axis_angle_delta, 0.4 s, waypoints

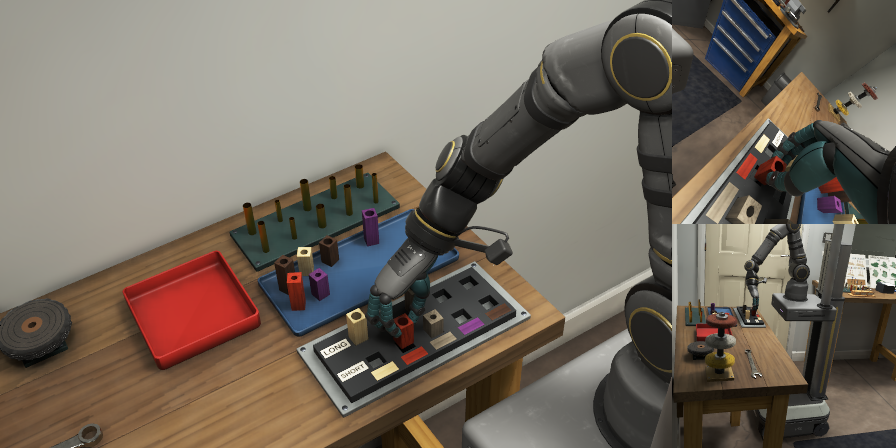R 340 153 886, -1 -1 -100, 7 100 -1, 14, tips 12 25 104, 20 51 106, 6 53 105. Base. Camera -247 513 1673, 67 -33 -67, -50 -86 -8

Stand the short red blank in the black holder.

position: -0.2 -0.2 -0.4; rotation: 0.31 0.85 -0.42 2.3; gripper: 0.0; thumb: 0.2 1.4 -0.4; index: -0.1 -0.8 -0.3; middle: -0.1 -0.5 -0.2
base: 0.0 0.0 0.0
